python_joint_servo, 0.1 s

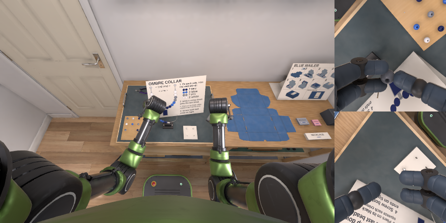R joints 1 -3 117 -25 -83 -143, 480 -273 1028, -1 0 -100, -74 67 0, 20, tips 0 -19 129, 12 18 131, -12 18 131. L joints -24 5 103 -36 -88 -120, 507 105 994, 0 0 -100, 75 67 1, 5, tips 0 12 128, 12 -10 130, -12 -10 130. Torso joints 780. Base. Camera 100 0 1769, 50 1 -87, 1 -100 0
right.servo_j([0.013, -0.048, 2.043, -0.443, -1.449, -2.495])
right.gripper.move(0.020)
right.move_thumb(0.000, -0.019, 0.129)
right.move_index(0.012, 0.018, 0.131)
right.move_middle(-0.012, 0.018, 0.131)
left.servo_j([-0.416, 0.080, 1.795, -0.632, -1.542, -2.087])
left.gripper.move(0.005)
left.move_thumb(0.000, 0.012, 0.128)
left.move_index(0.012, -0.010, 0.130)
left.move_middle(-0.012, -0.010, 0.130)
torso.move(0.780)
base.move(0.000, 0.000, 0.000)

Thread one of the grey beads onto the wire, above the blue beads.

right.servo_j([0.013, -0.049, 2.045, -0.442, -1.449, -2.495])
left.servo_j([-0.485, 0.173, 1.700, -0.649, -1.578, -2.038])
left.gripper.move(0.000)
left.move_thumb(0.000, 0.008, 0.126)
left.move_index(0.012, -0.007, 0.129)
left.move_middle(-0.012, -0.008, 0.129)
